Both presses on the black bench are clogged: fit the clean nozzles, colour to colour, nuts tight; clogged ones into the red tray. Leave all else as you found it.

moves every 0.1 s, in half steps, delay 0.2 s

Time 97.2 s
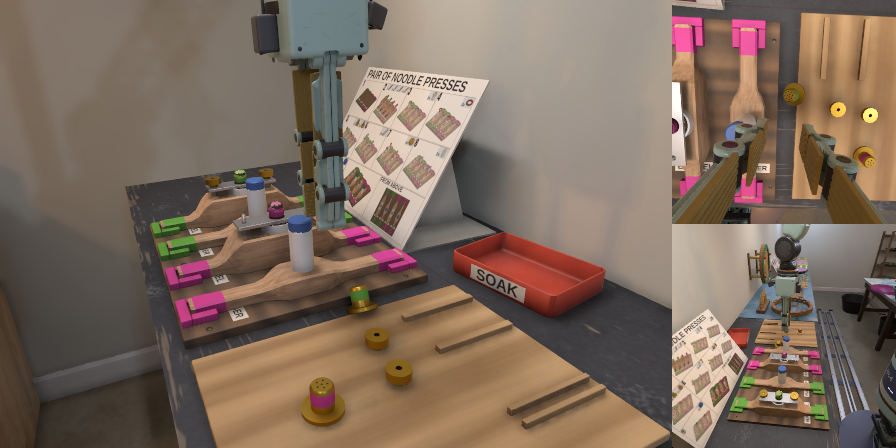C522 R489551388502600499535498406041e430363382

R453500588504492503500
R455506586504494503500
R455510582504494503500
R466518566504494503500
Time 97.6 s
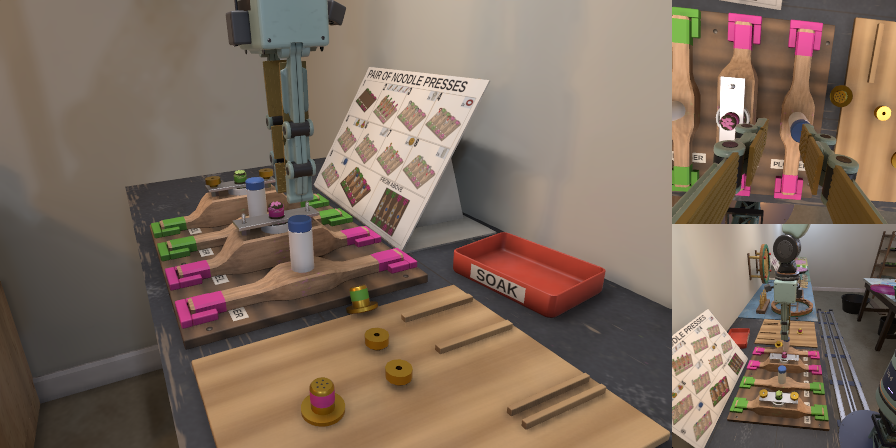C522 R479550407501600498540498408041e425361394

R477522545
R489516523
hold
hold
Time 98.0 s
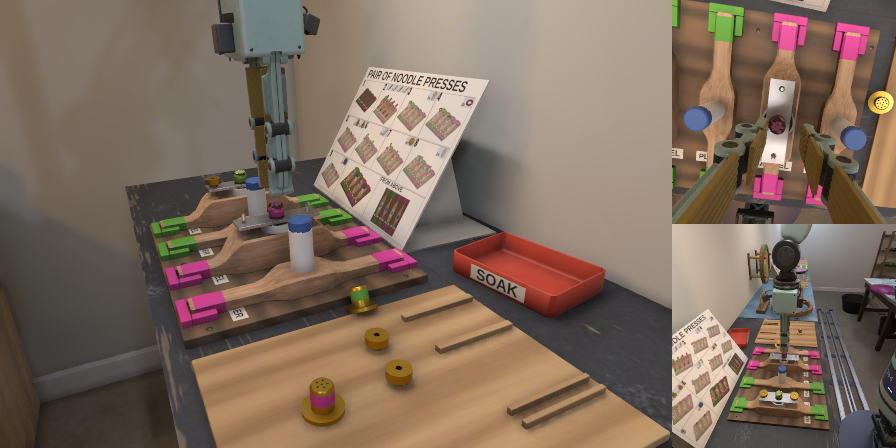C522 R472553419501600498542498409041e424362402

hold
R500514500
R502530500
R502540502500498500500
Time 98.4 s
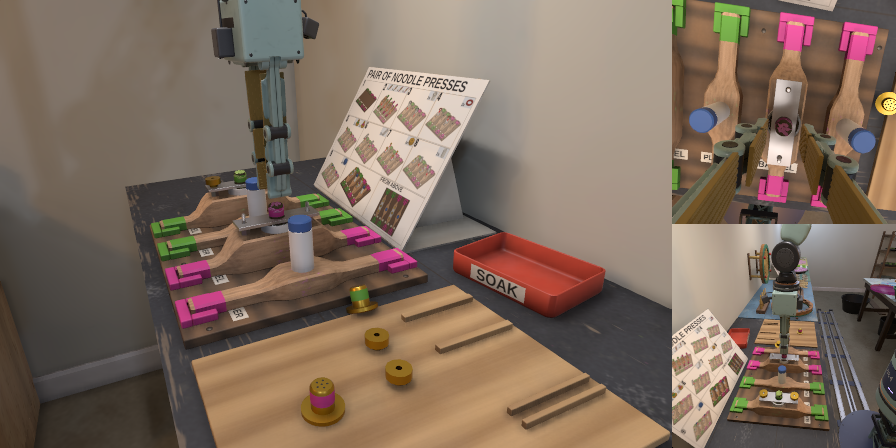C522 R472554420500600500542500409041e426363401

R500540502
R500532500
R500522500
R500510500
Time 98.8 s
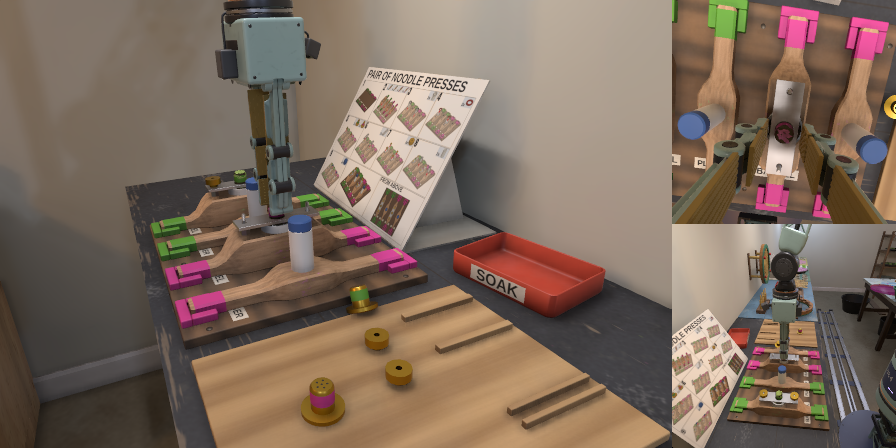C522 R472562420500600500543500410041e432368404

hold
hold
R500498500500500500484
hold
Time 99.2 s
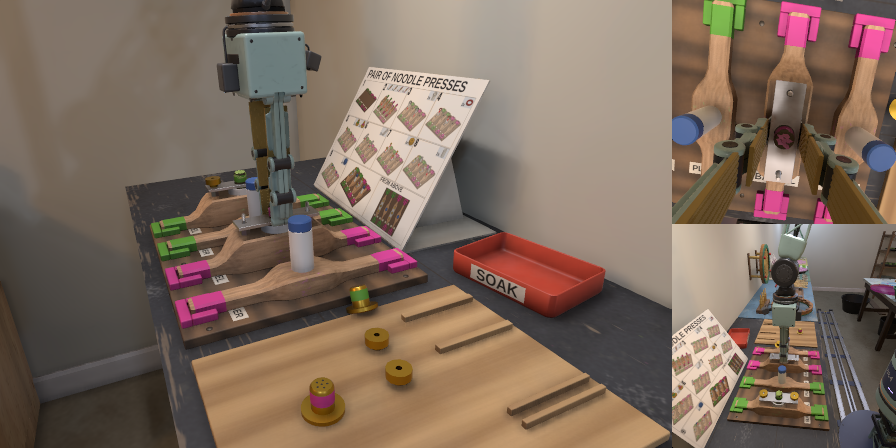C522 R472564420500600500543500410041e433369404

hold
hold
hold
hold
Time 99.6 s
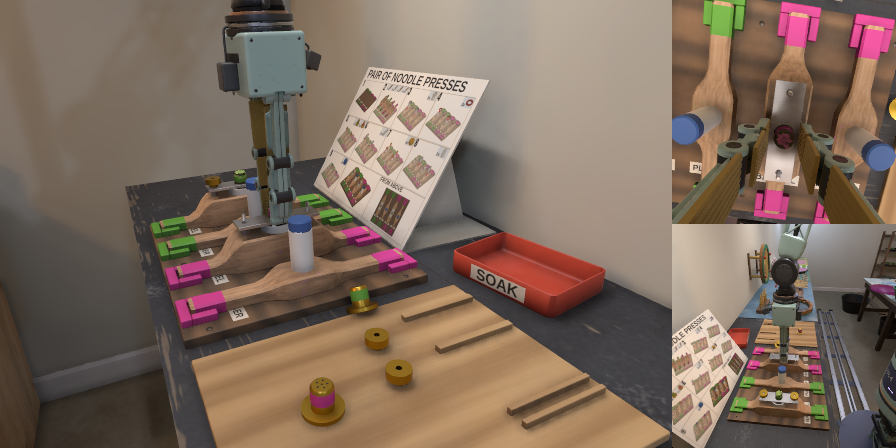C522 R472564420500600500543500410035e433369404

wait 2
R500490500
R500476500
R500456498
R501444492
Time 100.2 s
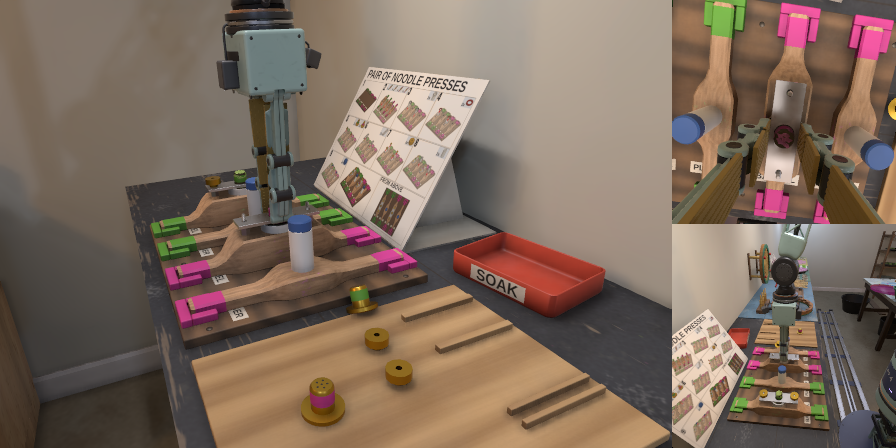C522 R472562420500600500543500410035e431368404

R502440462
R505446428
R506464404
R509480396
